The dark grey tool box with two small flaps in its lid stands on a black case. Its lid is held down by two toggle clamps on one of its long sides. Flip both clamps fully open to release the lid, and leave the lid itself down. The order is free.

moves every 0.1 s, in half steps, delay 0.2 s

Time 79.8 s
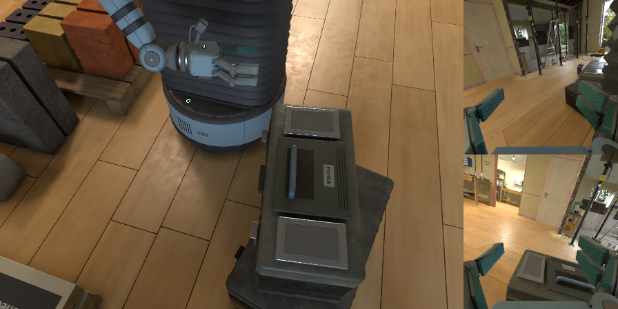C554 R508617399600507493495475403120e428562425 L567617551555507417417517447120e498565598

hold
R500504500 L500504500
R500514500e500514500 L500514500e500514500
R500528500e498528499 L500526500e499528502
R500540500e498540499 L500540500e499540502
R500550500e506550502 L500552500e502550494
R500554500e507554503 L500556500e505552491
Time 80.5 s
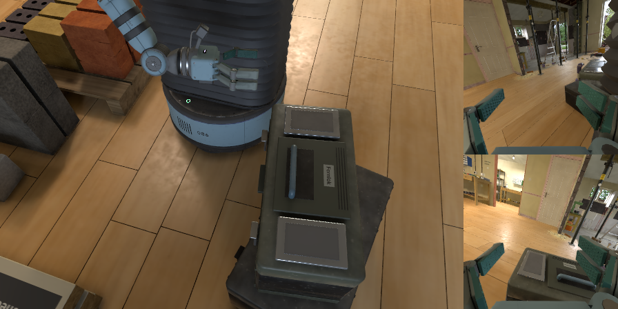C554 R508622399600507493495475403120e429567426 L566622551555507417417517447120e498571597

R500548500e504548501 L500548500e503546497
R500544500e500544500 L500544500e499544502
R500542500e498542499 L500540500e499542504
R500542500e498542499 L500542500e499542502
R500542500e498542499 L500542500e499542502
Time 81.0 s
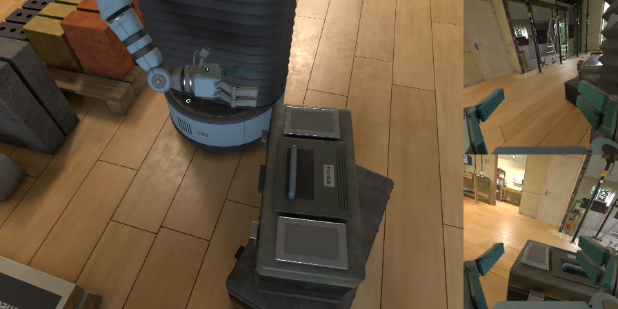C554 R508635399600507493495475403120e430580426 L566635550555507417417517447120e499583596

R500544500e498542499 L500544500e500544500
R500544500e498544499 L500544500e499544502
R500544500e500544500 L500544500e500544500
R500542500e498542499 L500542500e499542502
R500536500e494538498 L500536500e498538506
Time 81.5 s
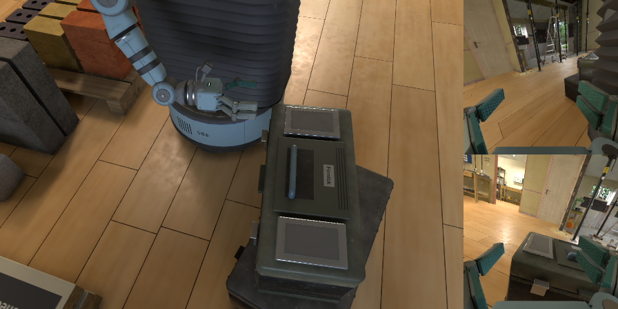C554 R508645399600507493495475403120e429589426 L567646550555507417417517447120e499593596

R498526499e489528494 L500526500e496528512
hold
hold
hold
hold
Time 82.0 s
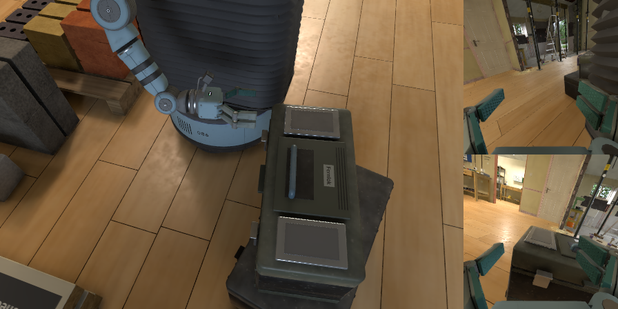C554 R508652399600507493495475403120e428597425 L567652550555507417417517447120e498601598

hold
R497502495497496503460
R492502488497490507460
R485502480493486512460
R481504476490482515460
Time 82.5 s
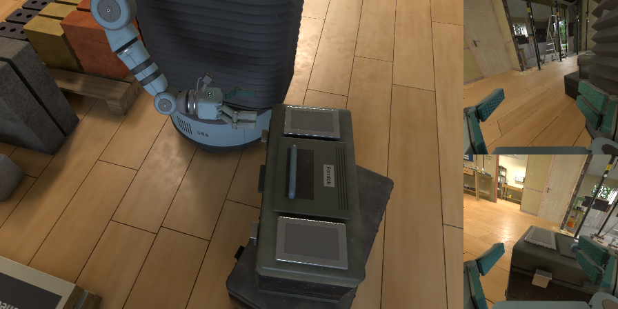C554 R507652398599509496499474404109e428596423 L567652550555507417417517447120e498601598

R477506471489478520460
R477504468488474521460
R478504470488474521460
R480506474487474523461
R482506478487474523500
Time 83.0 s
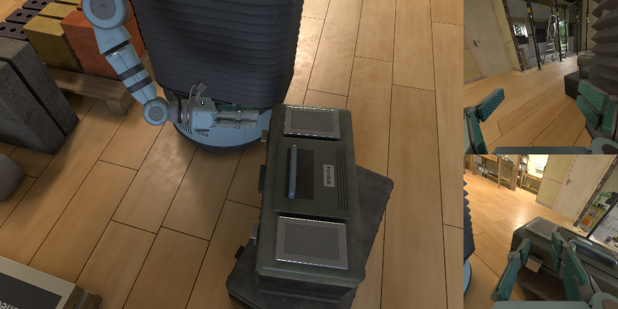C554 R502653391596524513520467408030e429590414 L567652550555507417417517447120e498601598

R484504479488476521500
R485504480488476521500
R487506481488474521500
R489506486488474521500
R490504487487474523500
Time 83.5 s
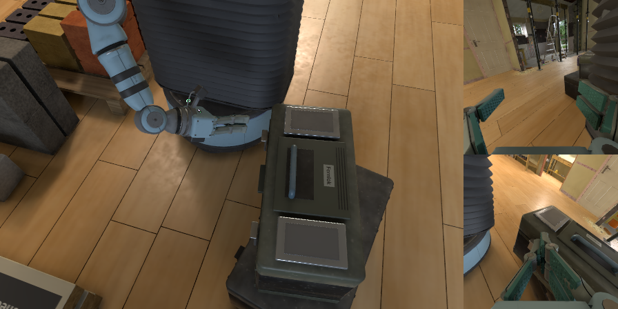C554 R497654385583546531550464421000e433581401 L567652550555507417417517447120e498601598

R490504490487474523500
R492506491488474521500
R495504493488474521500
R495504493487474523500
R495504496489478520500
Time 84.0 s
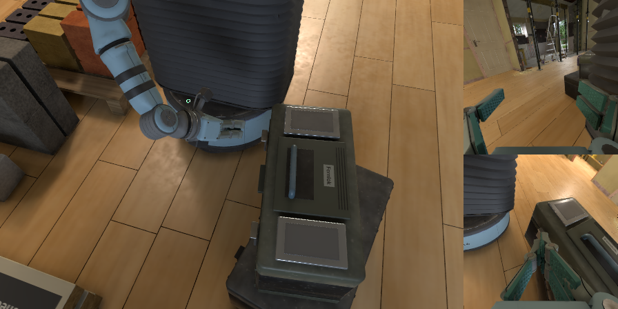C554 R495656382563565543573468440000e438576395 L567652550555507417417517447120e498601598

R500504497492480516500
R500502500493486512500
R500500500495490509500
hold
R500500500499498502500
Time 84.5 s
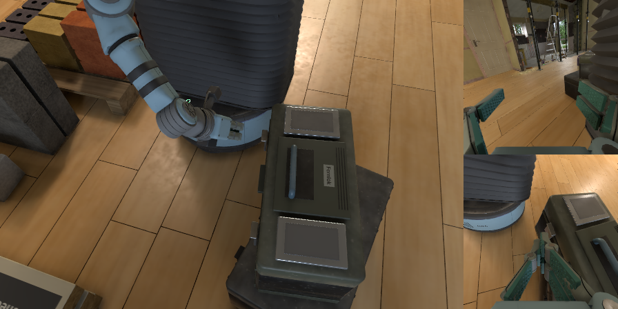C554 R494657382546576546586475455000e440574392 L567652550555507417417517447120e498601598

hold
hold
hold
R511502506
R523502513
R536502522
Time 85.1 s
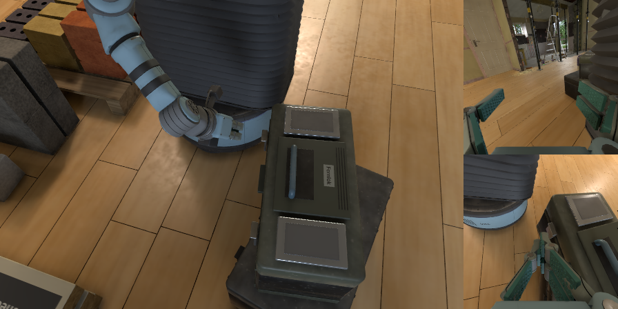C554 R495657382545577546586475456000e441574392 L567652550555507417417517447120e498601598

R544504525
R548508529500498500500
R547510528
R538512523
R527518517
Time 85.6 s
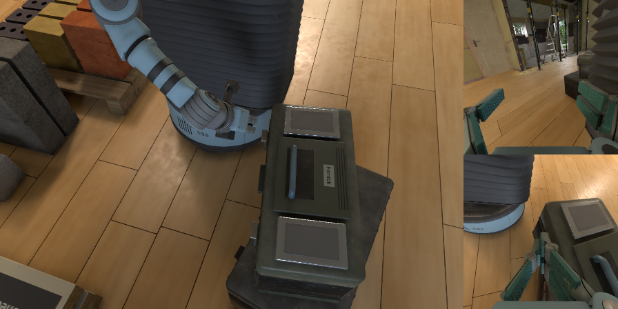C554 R506659389544577546587476457000e443581394 L567652550555507417417517447120e498601598

R524528512
R522534508
R517532504
R509528502
R503526500502502501500
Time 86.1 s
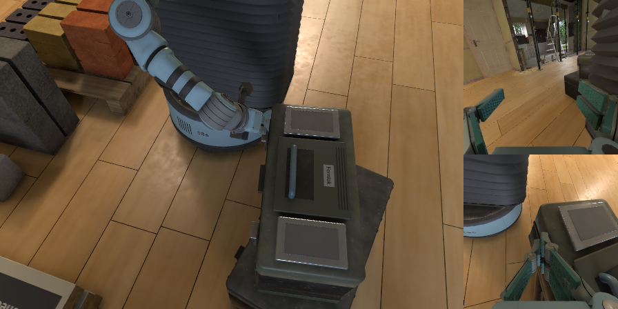C554 R512665392545576547587475457000e447589399 L567652550555507417417517447120e498601598

R498526499505506504500
R497530497511512506500
R494532498514518509500
R491534498515520510500
R490534497517520511500
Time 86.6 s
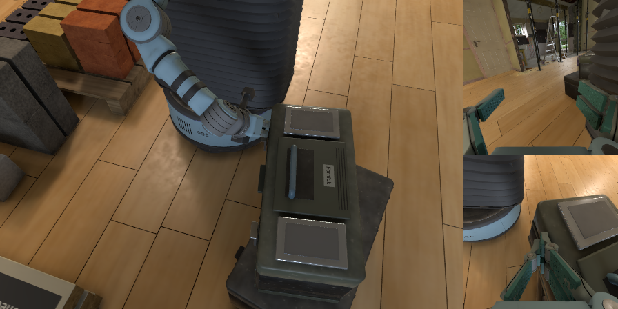C554 R512667392547574548584479450000e451594401 L566653551555507417417516447120e498601598

R497532497517520511500
R503530497512518510500
R505528497508512506500
hold
hold
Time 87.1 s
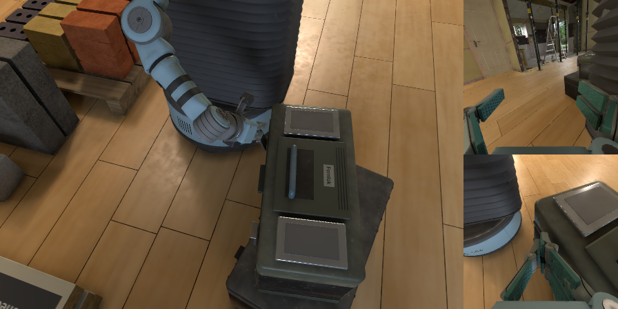C554 R509668391548571551578493437000e452594401 L566652551555507417417516447120e498601598

R513526497
hold
hold
R502518504495498496500
R492514509492494494500
R483516512490490490500
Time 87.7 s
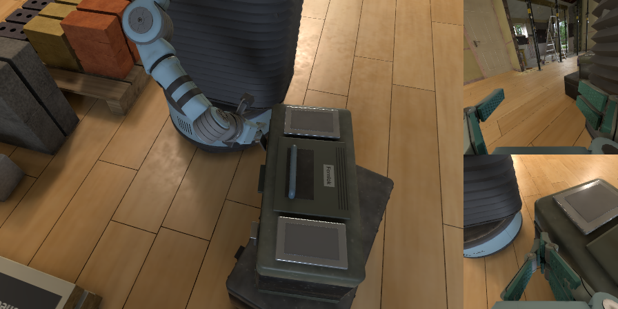C554 R509668391548571551577494437000e452595401 L566652551555507417417516447120e498601598

R480518512492486488500
R481522510492484488500
R482524509492484488500
R484526507492484491500
R488526506494486492500
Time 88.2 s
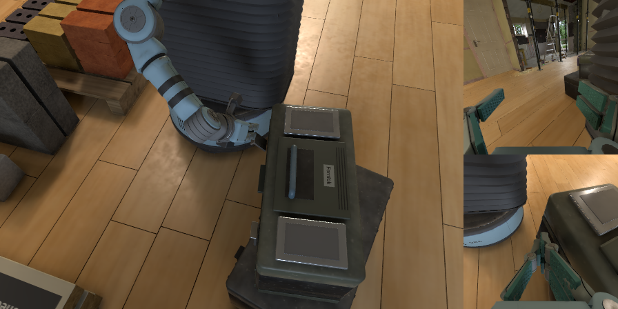C554 R503672393548572550583480448000e447594402 L566652550555507417417517447120e498601598

R493524505494490492500
R496522505495492493500
hold
R503510503
hold
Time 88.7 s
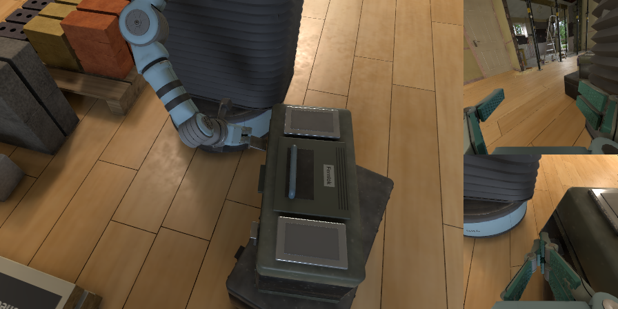C554 R500677394548572550586473456000e449596404 L566652551555507417417517447120e498601598

hold
R496498502
R486494501497500500500
R486490499490498502500
R491486495481496505500
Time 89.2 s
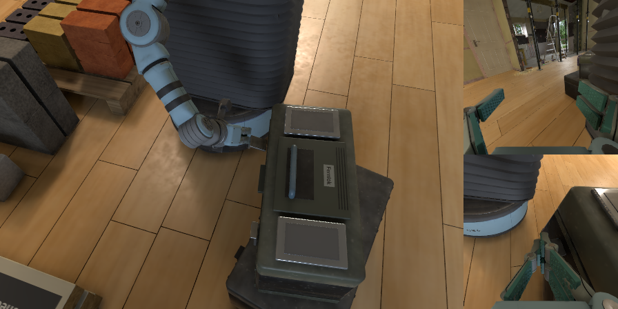C554 R499677394548572550586473456000e448596404 L567652550555507417417517447120e498601598

R495482491472494506500
R495478483468494508500
R496476476465494508500
R497478469465494508500
R497480462465494508500
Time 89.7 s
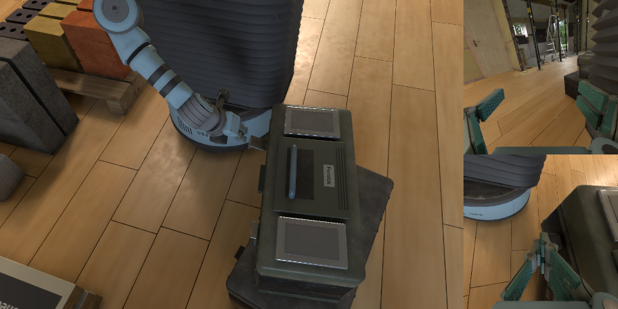C554 R498672391542584534589470466000e439587401 L567652550555507417417517447120e498601598

R500480456465494508500
R500480446464494507500
R501480439464494507500
R501480432462494508500
R501482426464494509500
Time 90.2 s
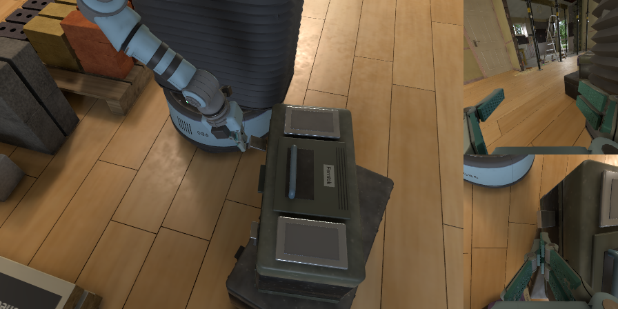C554 R497666378533594504593468483000e437571393 L567652550555507417417517447120e498601598

R500482415462494508500
R499484406462494508500
R500484399461494510500
R500484392461496510500
R501486388462496508500
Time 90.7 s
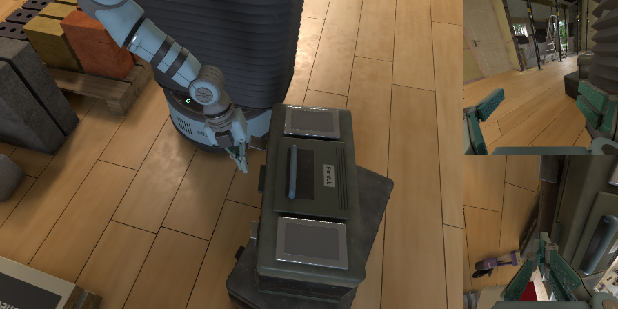C554 R498662356527593476596472499000e440570390 L567652550555507417417517447120e498601598

R501488390465496508500
R501490400468496508500
R499492419474498507500
R499496438481500505500
R498498458486500504500
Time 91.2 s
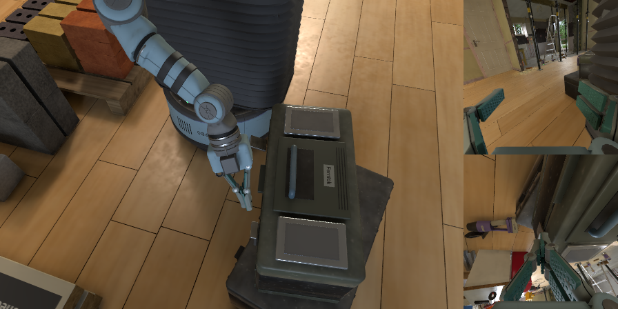C554 R499658330523585453597479510000e446580392 L567652550555507417417517447120e498601598

R499500476
R497500487
R498500496497500500500
hold
R500502500
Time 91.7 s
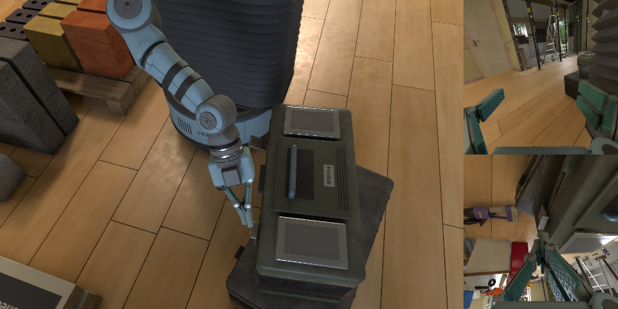C554 R499658324522582447598481512000e449583393 L567652550555507417417517447120e498601598

hold
hold
hold
R504510495500502500500
R507524488
R514534486
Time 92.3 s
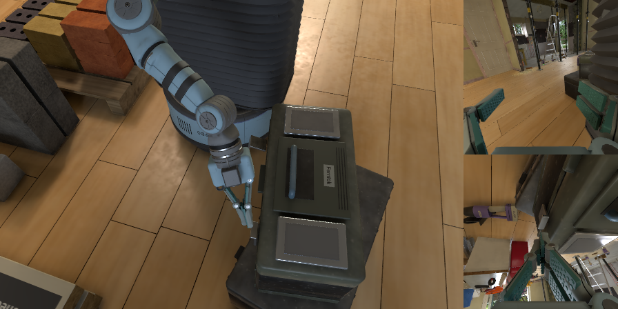C554 R499658324522582447598482512000e450584393 L567652550555507417417517447120e498601598

R519538487
R515532491
R508528496
R504528501497498503500
R503530503495494503500
